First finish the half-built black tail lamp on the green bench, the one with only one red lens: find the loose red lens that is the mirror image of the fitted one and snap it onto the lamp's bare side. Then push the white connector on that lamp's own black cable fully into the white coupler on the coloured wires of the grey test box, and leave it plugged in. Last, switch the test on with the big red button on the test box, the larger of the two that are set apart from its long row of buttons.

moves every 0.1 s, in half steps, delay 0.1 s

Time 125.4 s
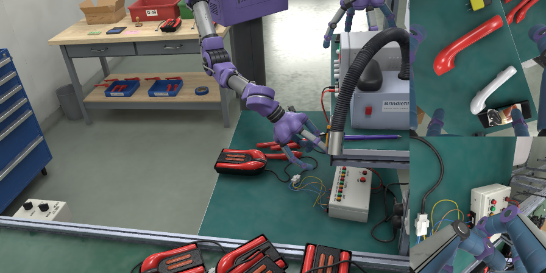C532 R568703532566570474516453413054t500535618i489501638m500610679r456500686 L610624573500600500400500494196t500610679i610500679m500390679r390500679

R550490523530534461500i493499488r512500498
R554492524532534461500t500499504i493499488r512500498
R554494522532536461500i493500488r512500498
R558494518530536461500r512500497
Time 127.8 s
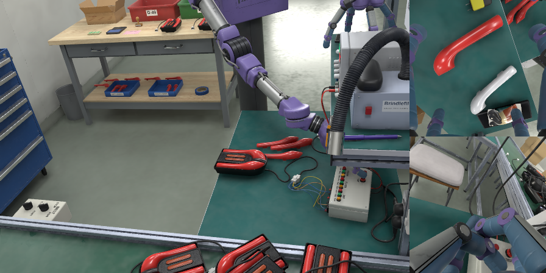C532 R610703526582533453445521419054t500536616i486500639m500610679r494500676 L610624573500600500400500494196t500610679i610500679m500390679r390500679

R500512500
R498512500t500498506
R498508502
Rm497501500
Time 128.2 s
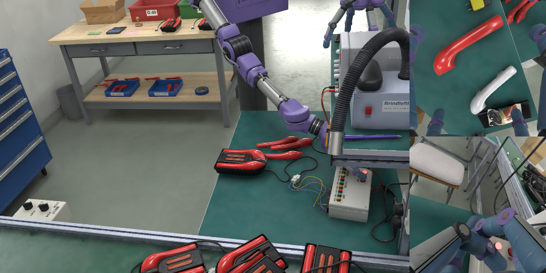C532 R610705526582533453445520419053t500536616i486500638m502609679r494500676 L610624573500600500400500494196t500610679i610500679m500390679r390500679

Rm495501500
Rm494502499
R500502500m493502499
R500500500m493502499
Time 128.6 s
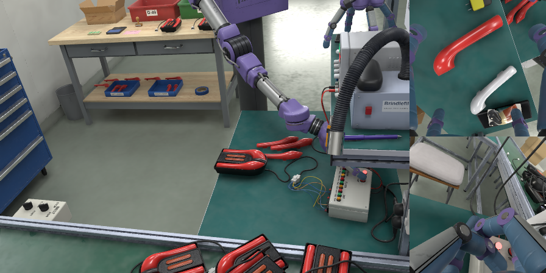C532 R610705526582533453445520419054t500536615i486500638m500610679r494500676 L610624573500600500400500494196t500610679i610500679m500390679r390500679

R500490500t500498506m493502499
R498480504
R488480519m498501499
R478484534t500498506m503500500
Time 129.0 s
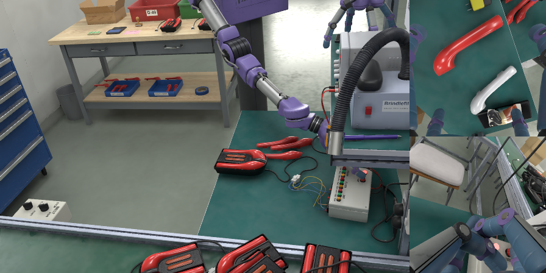C532 R609702528582533453445520419055t500536616i486500638m494611678r494500676 L610624573500600500400500494196t500610679i610500679m500390679r390500679

R467486545498498500500m505499501
R457482550496496504500m504499501
R439484542489488513500
R423486526479476524500m501499500
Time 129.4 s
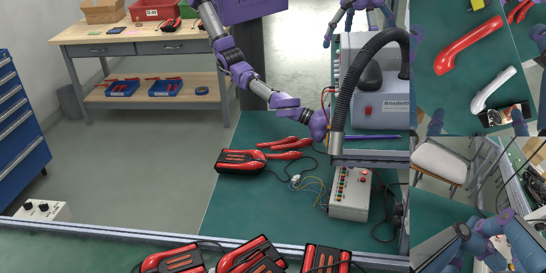C532 R600699538582536455447515416054t500537616i486500638m500610679r494500676 L610624573500600500400500494196t500610679i610500679m500390679r390500679

R411490509473468531500t500498506
R409490503472466535500t500498506
R421490502475470532500
R441492502481476524500
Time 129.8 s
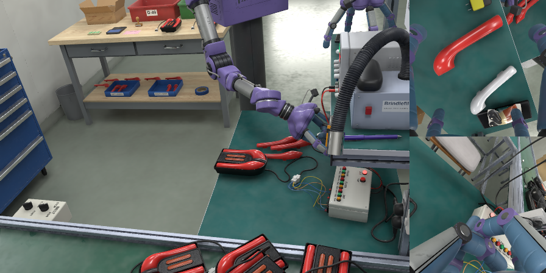C532 R582697540580548464466487407053t500537616i486500638m500610679r494500676 L610624573500600500400500494196t500610679i610500679m500390679r390500679

R464496500488484515500
hold
hold
Ri493500487
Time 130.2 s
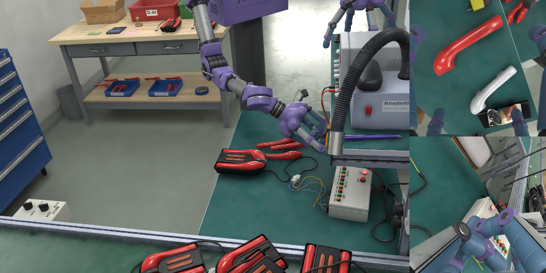C532 R577697541579552467473480406053t500537616i486500637m500610679r494500676 L610624573500600500400500494196t500610679i610500679m500390679r390500679

hold
R490494503495494506500t500470542i537500534m500436502r467500503
R471482507489488513500t500430561i559499539m500445500r446500505
R454472513484482518500t500409555i569502530m500472496r450500502
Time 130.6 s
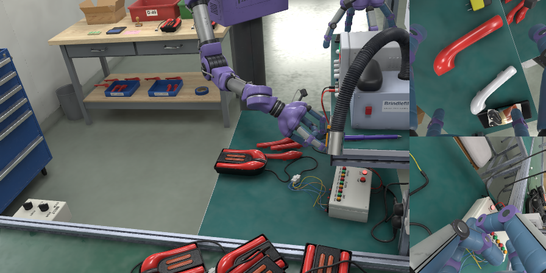C532 R574695542578554468478476405036t500507656i514499667m500563683r468500679 L610624573500600500400500494196t500610679i610500679m500390679r390500679

R444464516479476524500t500420523i562501512m500515496r454500499
R438462518477472528500t500445505i553501504m500532499r460500499
R436460520477472528500t500456500i545500501m500536499r459500499
R436460520477472528500t500462499i536500499m500532499r466500499
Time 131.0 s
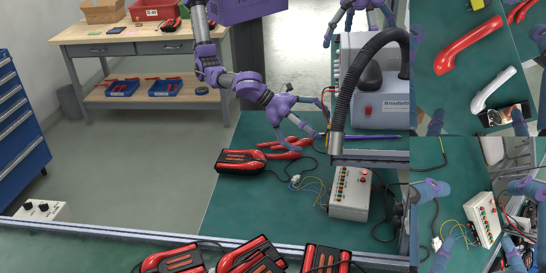C532 R561688546572564472502459409153t500416680i587500680m500589680r411500680 L610624573500600500400500494196t500610679i610500679m500390679r390500679

R436460520477472528500t500474499i523500499m500521499r479500499
R444464518481476524500t500489499i511500499
R454472515486480521500t500496499
R471484509491486513500
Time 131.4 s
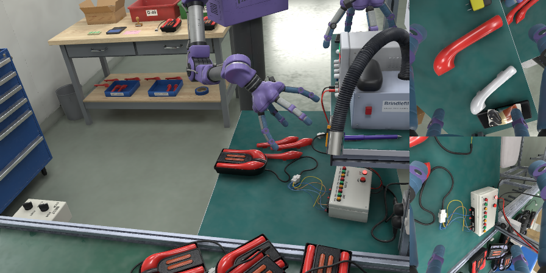C532 R549681550564573474525449418195t500391679i610500679m500610679r390500679 L610624573500600500400500494196t500610679i610500679m500390679r390500679

R487494505t500499500
R498498502500498502500
R500500500
hold
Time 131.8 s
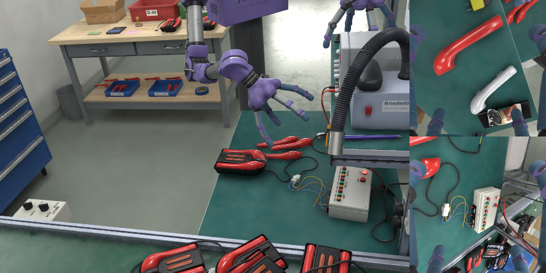C532 R548680551562574474529448420195t500390679i610500679m500610679r390500679 L610624573500600500400500494196t500610679i610500679m500390679r390500679

hold
hold
hold
hold
